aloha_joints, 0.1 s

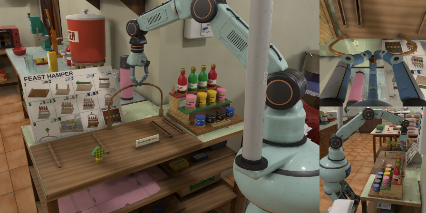R joints -18 40 66 -3 66 -39, 582 193 219, 1 0 -100, 53 85 0, 13, tips 0 -11 147, 10 5 147, -17 11 147. Torso joints 282. Base. Camera -483 810 634, 75 -53 -40, -56 -82 3
[-0.320, 0.704, 1.151, -0.050, 1.154, -0.672, 0.09, 0.000, -0.011, 0.147, 0.010, 0.005, 0.147, -0.017, 0.011, 0.147, 0.282, 0.000, 0.000, 0.000]

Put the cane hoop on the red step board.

[-0.321, 0.695, 1.142, -0.050, 1.171, -0.673, 0.00, 0.000, -0.008, 0.145, 0.005, 0.003, 0.145, -0.012, 0.007, 0.145, 0.282, 0.000, 0.000, 0.000]
